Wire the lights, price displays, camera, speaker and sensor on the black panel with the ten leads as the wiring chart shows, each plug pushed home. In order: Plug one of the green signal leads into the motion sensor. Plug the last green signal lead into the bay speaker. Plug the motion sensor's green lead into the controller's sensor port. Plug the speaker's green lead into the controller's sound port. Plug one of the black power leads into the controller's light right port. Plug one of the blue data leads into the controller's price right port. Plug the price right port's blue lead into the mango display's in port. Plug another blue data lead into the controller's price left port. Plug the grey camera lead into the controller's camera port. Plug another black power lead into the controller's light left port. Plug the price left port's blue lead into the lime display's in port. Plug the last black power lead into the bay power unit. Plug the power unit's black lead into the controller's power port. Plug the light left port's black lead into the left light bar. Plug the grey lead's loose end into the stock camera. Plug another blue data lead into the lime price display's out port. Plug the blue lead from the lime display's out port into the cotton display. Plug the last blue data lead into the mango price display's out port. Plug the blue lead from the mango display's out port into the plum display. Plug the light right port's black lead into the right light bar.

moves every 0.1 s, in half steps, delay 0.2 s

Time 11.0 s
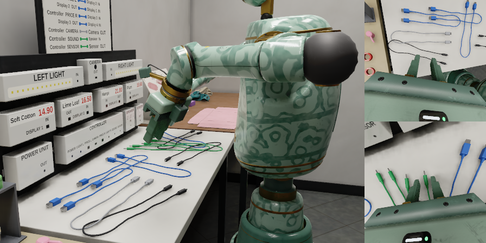C512 R469606628453586519537499593028e539532668 L479563462460587530559500580028e559511402

R500510500
R502510500
R502510500
R500508500
R500506498
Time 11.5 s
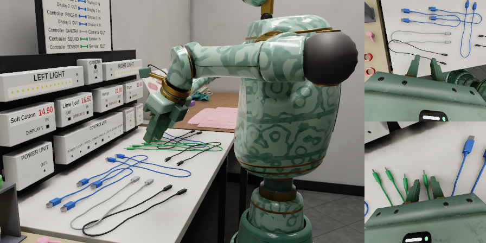C512 R469609628454587518537500593028e538534668 L479563462460587530559500580028e559511402

R500506500
R502506500
R502506500
R500508500
R500500500
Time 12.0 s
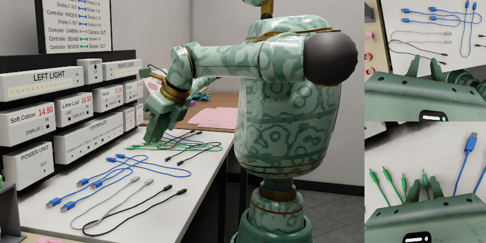C512 R469610628453587518537500593028e538535667 L479563462460587530559500580028e559511402

hold
hold
hold
hold
hold
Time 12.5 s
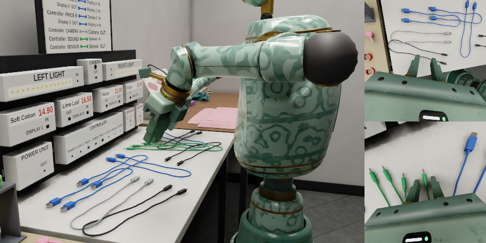C512 R469611628454587519537500593028e538535667 L479563462460587530560500580028e559511402

R500500500500500500472
hold
hold
hold
R500492500
R502476502
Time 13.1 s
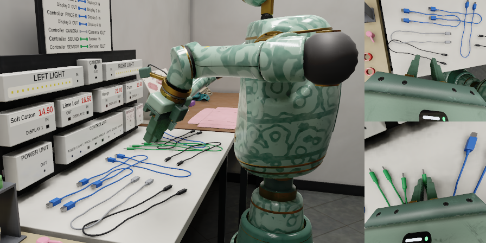C512 R469611628454587519537500593010e538535667 L479563462460587530559500580028e559511402

R502460502
R502448500
R500452500
hold
R500494500
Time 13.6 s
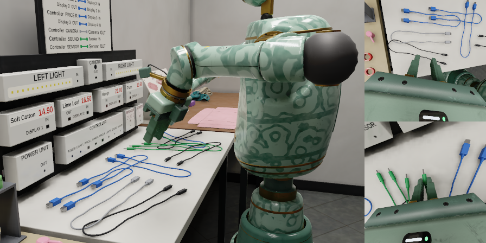C512 R469602628453587518537500593010e540531669 L479563462460587530559500580028e559511402

hold
hold
hold
R498470516502498500500
R499442536
